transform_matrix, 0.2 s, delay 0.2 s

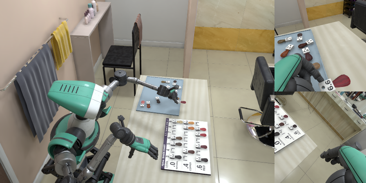R 502 -206 1171, 1 1 -100, 92 38 1, 96, tips 15 -12 123, 21 106 124, 4 106 125, -13 107 122, -28 104 102. L 550 556 910, 49 7 -87, 14 -99 0, 12, tips 15 -27 125, 15 -64 126, 6 -44 64, -10 -42 58, -21 -41 53. Base. Camera 735 -1010 2191, -24 76 -61, 96 28 -2
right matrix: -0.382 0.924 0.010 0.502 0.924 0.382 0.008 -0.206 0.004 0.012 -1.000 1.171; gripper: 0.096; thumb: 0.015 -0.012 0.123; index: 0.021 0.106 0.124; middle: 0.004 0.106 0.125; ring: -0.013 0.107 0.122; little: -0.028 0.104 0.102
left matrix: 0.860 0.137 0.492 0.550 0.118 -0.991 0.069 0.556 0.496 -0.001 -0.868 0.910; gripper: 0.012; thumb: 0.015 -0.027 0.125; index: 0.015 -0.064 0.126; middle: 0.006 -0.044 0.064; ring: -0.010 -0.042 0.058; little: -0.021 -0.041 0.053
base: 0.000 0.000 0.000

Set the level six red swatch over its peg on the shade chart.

right matrix: -0.383 0.924 0.010 0.502 0.924 0.383 0.009 -0.206 0.004 0.013 -1.000 1.171
left matrix: 0.862 0.130 0.490 0.602 0.115 -0.991 0.060 0.474 0.494 0.005 -0.869 0.911; gripper: 0.000; thumb: 0.015 -0.033 0.123; index: 0.015 -0.057 0.124; middle: 0.006 -0.045 0.065
